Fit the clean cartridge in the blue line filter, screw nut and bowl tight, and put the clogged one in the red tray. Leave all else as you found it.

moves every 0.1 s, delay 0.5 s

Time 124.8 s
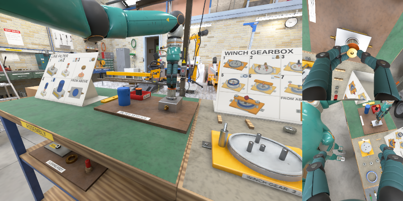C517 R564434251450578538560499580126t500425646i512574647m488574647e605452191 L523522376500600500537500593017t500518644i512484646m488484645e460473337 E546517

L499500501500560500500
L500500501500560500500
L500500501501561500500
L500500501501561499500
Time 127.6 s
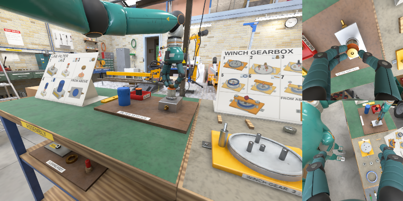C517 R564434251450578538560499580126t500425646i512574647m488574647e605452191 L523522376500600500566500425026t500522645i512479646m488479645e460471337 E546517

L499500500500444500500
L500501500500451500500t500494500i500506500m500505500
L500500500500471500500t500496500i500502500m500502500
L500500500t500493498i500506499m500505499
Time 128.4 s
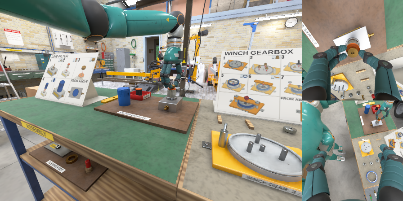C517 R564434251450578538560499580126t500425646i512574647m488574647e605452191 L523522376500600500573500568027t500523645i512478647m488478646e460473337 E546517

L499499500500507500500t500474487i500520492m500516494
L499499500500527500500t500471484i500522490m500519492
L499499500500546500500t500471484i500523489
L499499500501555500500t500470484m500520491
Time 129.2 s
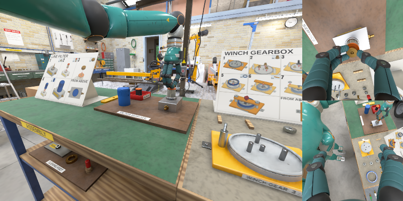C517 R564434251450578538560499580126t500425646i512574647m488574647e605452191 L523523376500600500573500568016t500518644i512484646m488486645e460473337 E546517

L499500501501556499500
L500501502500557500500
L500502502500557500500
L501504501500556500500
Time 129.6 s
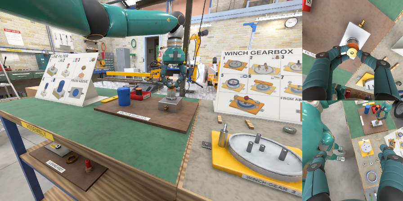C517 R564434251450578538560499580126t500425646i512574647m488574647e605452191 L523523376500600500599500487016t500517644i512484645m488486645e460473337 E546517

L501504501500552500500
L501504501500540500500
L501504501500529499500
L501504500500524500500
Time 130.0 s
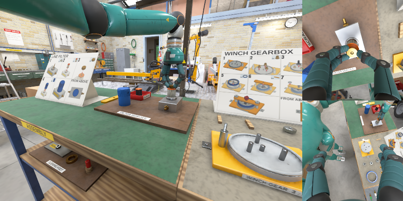C517 R564434251450578538560499580126t500425646i512574647m488574647e605452191 L523523376500600500558500419016t500517644i512484645m488486645e460472337 E546517

L502504500500522500500
L502504500500522500500
L502504500500522500500
L502504500500523500500
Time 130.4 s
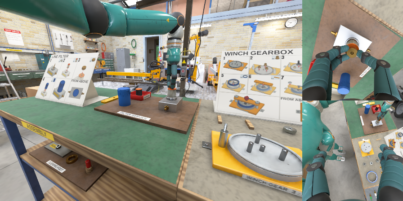C517 R565434253450578538560499580126t500425646i512574647m488574647e605452192 L523523378500600500496500400015t500517644i512484645m488486645e460472338 E546517

L502504500499523500500
L502504500499523500500
L502504499500520500500
L502504499500512500500
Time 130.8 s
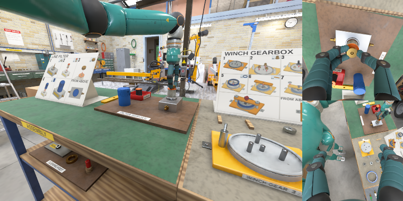C517 R565434253450578538560499580126t500425646i512574647m488574647e605452192 L523523378500600500459500409015t500517644i512484645m488486645e459471339 E546517

hold
hold
L502501499500500500500
L502498499500498500500t500477490i500519493m500514495
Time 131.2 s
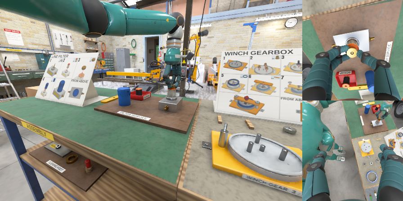C517 R564434251450578538560499580126t500425646i512574647m488574647e605452191 L523523377500600500433500426015t500517644i512484645m488487644e460471337 E546517

L502498499499498500500t500492497i500507498m500505498
Lt500501500i500499500m500499500
Lt500502500i500498500m500498500
L502498498t500499499i500500499m500501499
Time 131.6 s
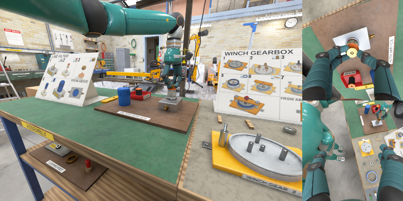C517 R564434251450578538560499580126t500425646i512574647m488574647e605452191 L523523377500600500426500433015t500517644i512483645m488487644e459471337 E546517

L502496498t500500499i500500499m500500499
L501492499500500500500t500502500i500497500m500498500
L500486500500497500500m500499499
L497482500500493500500t500504500i500495501m500496500
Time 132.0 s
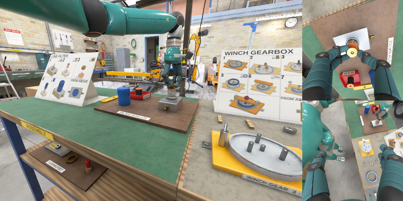C517 R564434251450578538560499580126t500425646i512574647m488574647e605452191 L522523377500600500428500431017t500518644i512483646m488486645e459471337 E546517

L493483501500484500500t500504501i500496501m500494501
L489486502500474500500t500505501i500495501m500492502
L485492503500463500500t500504501i500495501m500493502
L481498503500455500500t500505500i500495500m500494501
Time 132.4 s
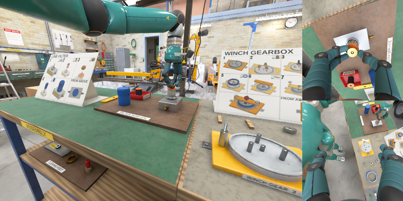C517 R564434251450578538560499580126t500425646i512574647m488574647e605452191 L523521376500600500428500431021t500521644i512481645m488483645e460470337 E546517

L479502503499451500500t500504500m500496500
L479502504499449500500t500504500i500497500m500496500
L480502504500448500500i500497500m500497500
L480502503500448500500t500504500i500496500m500496500
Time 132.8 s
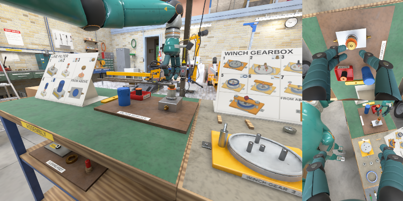C517 R564434251450578538560499580126t500425646i512574647m488574647e605452191 L520514377500600500446500416031t500525645i512476646m488478645e458467337 E546517

L479502503499448500500t500503500
L479502504499448500500t500504500i500496500m500496500
L479502504499448500500
L480502503500449500500t500503500i500497500m500496500
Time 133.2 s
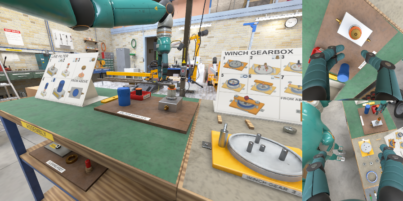C517 R564434251450578538560499580126t500425646i512574647m488574647e605452191 L512514378500600500513500401041t500530645i512472646m488472646e450467338 E546517

L479502503500448500500
L479502504499448500500t500503500i500497500m500497500
L479502504499448500500
L480502504500448500500t500504500i500496500m500497500
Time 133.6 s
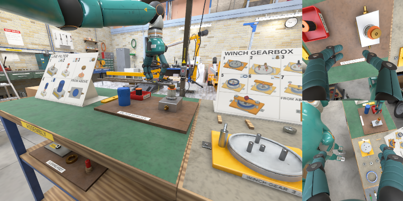C517 R564434251450578538560499580126t500425646i512574647m488574647e605452191 L503514380500600500578500438049t500534645i512468647m488468646e442467338 E546517

L480502503500448500500
L480501503499448500500t500503500i500496500m500496500
L479501503499448500500
L479502504500449500500t500503500i500497500m500496500
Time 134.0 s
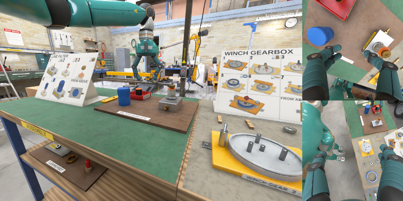C517 R564434251450578538560499580126t500425646i512574647m488574647e605452191 L494515381500600500600500509055t500536645i512465646m488465646e434466337 E546517

L480502504500449500500
L479502503499448500500t500504500i500497500m500497500
L479502503499448500500
L480502504500449500500t500503500i500497500m500497500
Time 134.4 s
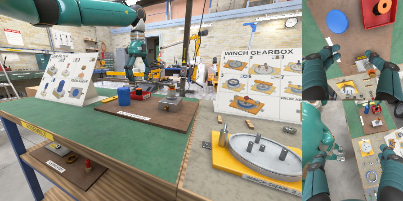C517 R564434251450578538560499580126t500425646i512574647m488574647e605452191 L485516383500600500565500576061t500540645i512461646m488462646e427465336 E546517

L482501503500455500500
L485502502500462500500i500498500
L489501502500473500500
L493501501500483500500
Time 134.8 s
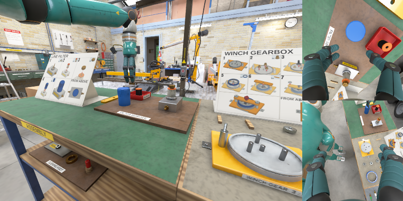C517 R564434251450578538560499580126t500425646i512574647m488574647e605452191 L477517384500600500494500600067t500543645i512459646m488458646e421464334 E546517

L497500501500491500500
hold
hold
hold
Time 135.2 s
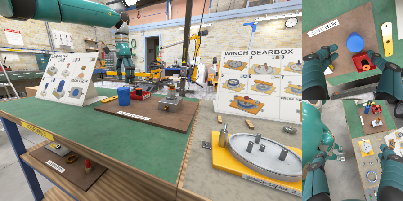C517 R564434251450578538560499580126t500425646i512574647m488574647e605452191 L469517386500600500433500575072t500545645i512456646m488456646e416462332 E546517

hold
hold
hold
L500503500
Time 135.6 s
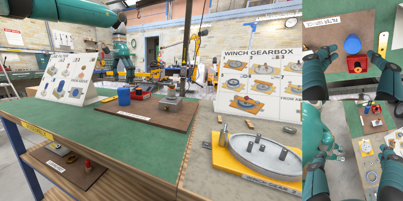C517 R564434251450578538560499580126t500425646i512574647m488574647e605452191 L467518386500600500422500563073t500546645i512456646m488456646e415462331 E546517

L500506500t500499500i500501500m500501500
L500511501
L500515501
L500519501t500496500i500503500m500503500
L500521500t500498500
L501520500t500494500i500504500m500504500
L500518500t500499500i500501500m500501500
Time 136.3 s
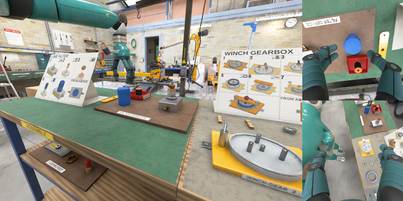C517 R564434251450578538560499580126t500425646i512574647m488574647e605452191 L467519386500600500422500563073t500545645i512456646m488456646e415463331 E546517

L500512501
L500508500t500496500i500504500m500504500
Lt500488500i500512500m500512500
L500501500i500512500m500512500
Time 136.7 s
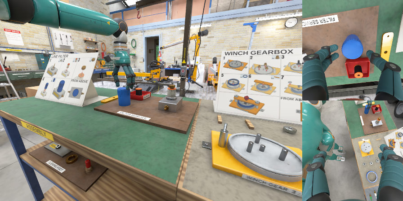C517 R564434251450578538560499580126t500425646i512574647m488574647e605452191 L467526386500600500422500563068t500543645i512458646m488458646e415465332 E546517

Lt500497500i500503500m500503500
Lt500486497i500510498m500509498
Lt500473491i500520495m500519495
Lt500466487i500526493m500525493
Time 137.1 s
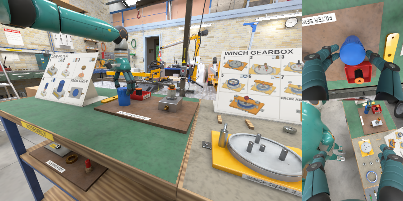C517 R564434251450578538560499580126t500425646i512574647m488574647e605452191 L467532386500600500422500563064t500541645i512459646m488460646e415467332 E546517

Lm500525493
L500499500t500466487i500529492m500528492
L500495500t500467487
L500488500
L501478499500499500500
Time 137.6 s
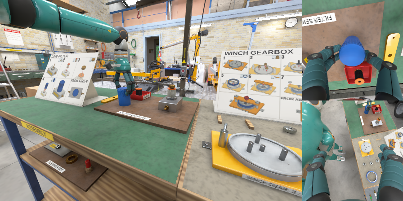C517 R564434251450578538560499580126t500425646i512574647m488574647e605452191 L467532386500600500422500563051t500534645i512466647m488467646e415467332 E546517

L504468499500497500500
L509459498499493500500
L513455497499490500500
L522458496500486500500
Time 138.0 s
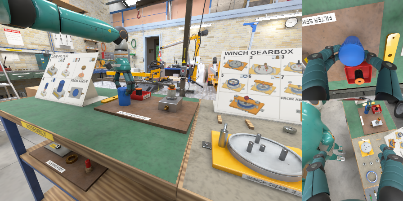C517 R564434251450578538560499580126t500425646i512574647m488574647e605452191 L467532386500600500422500563049t500532645i512466646m488467646e415467332 E546517

L530464494500483500500
L539474493499482500500
L545484492499482500500t500468488i500528492m500527493
L550493491500482500500
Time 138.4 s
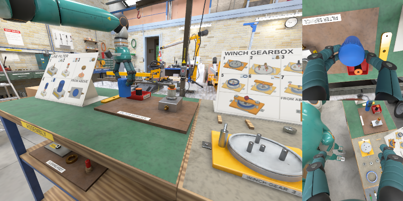C517 R564434251450578538560499580126t500425646i512574647m488574647e605452191 L469519386500600500419500559048t500532645i512466646m488467646e417463332 E546517

L552497491500482500500
L549499491500482500500
L545500492500481500500
L539502493500481500500
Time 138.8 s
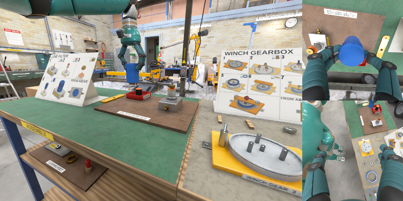C517 R564434251450578538560499580126t500425646i512574647m488574647e605452191 L479504384500600500409500542048t500532645i512466646m488467646e427461335 E546517

L535503494500482500500
L530503495500484500500
L525503495500486500500
L517502497500490500500
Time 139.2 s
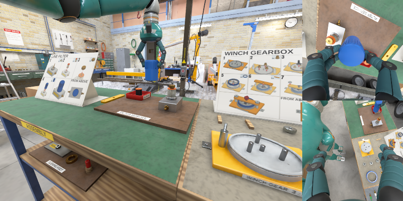C517 R564434251450578538560499580126t500425646i512574647m488574647e605452191 L500501380500600500401500516049t500532645i512466646m488467646e444462337 E546517

L510501498500494499500
L504500499
hold
hold
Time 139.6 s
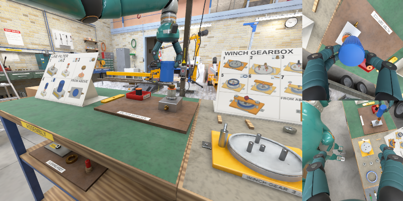C517 R564434251450578538560499580126t500425646i512574647m488574647e605452191 L517502377500600500401500489048t500532645i512466646m488467646e458463337 E546517

hold
hold
L500500500
hold
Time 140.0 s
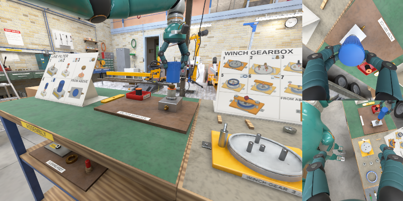C517 R564434251450578538560499580126t500425646i512574647m488574647e605452191 L523503376500600500403500475048t500532645i512466646m488467646e462463336 E546517

hold
L500500501
L499502502
L499505503
L498508503
L498513502
L499517501
L500520501
L500521501
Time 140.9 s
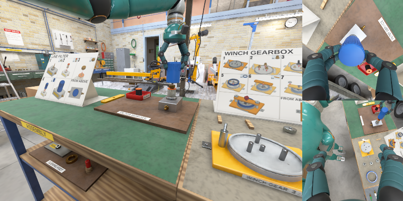C517 R564434251450578538560499580126t500425646i512574647m488574647e605452191 L523503376500600500403500476048t500532645i512466646m488467646e462463336 E546517

L500520500
L500517500
L500514500
L500512500
